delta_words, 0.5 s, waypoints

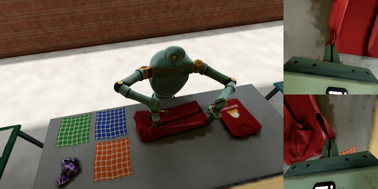R 64 987 472, 6 93 -36, 15 -36 -92, 4. L 534 1079 559, -11 98 -17, -19 15 97, 4. Base. Camera 1955, -3 78 62, 100 4 0

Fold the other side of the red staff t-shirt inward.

R right 2 down 1 near 9 open 1 L right 2 near 10 tipaway 0 open 2 B492498502
